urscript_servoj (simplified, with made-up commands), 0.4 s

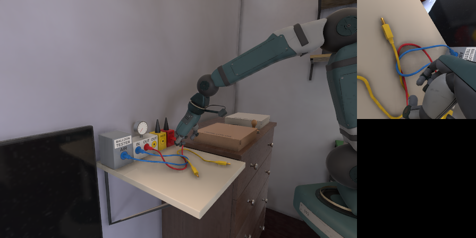R joints 37 6 112 35 -70, 430 -316 75, -20 -56 -81, 87 28 -41, 14, tips 17 27 107, 17 67 107, 7 44 74. Torso joints 538. Base. Camera 586 353 298, -17 -97 -19, -98 17 0
servoj([0.6526, 0.0977, 1.9542, 0.6123, -1.2161])
rq_move(219)
set_thumb([0.017, 0.027, 0.107])
set_index([0.017, 0.067, 0.107])
set_middle([0.007, 0.044, 0.074])
set_torso([0.538])
set_base([0.000, 0.000, 0.0000])

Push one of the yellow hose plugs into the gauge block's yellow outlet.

servoj([0.5382, -0.0280, 2.2146, 0.3862, -0.4975])
rq_move(220)
set_thumb([0.017, 0.026, 0.107])
set_middle([0.007, 0.043, 0.074])
set_base([0.000, 0.000, -0.0001])
